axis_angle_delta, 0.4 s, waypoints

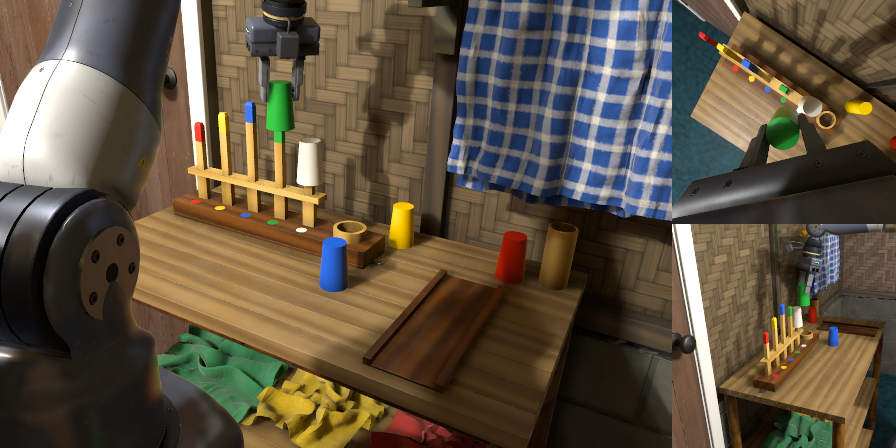R 639 210 288, 16 19 -97, 76 -65 0, 41. Base. Camera -135 -358 466, 79 46 -40, 51 -86 2

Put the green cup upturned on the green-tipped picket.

position: 3.8 3.0 1.2; rotation: 0.60 0.16 -0.78 0.7; gripper: 3.9
base: 0.0 0.0 0.0
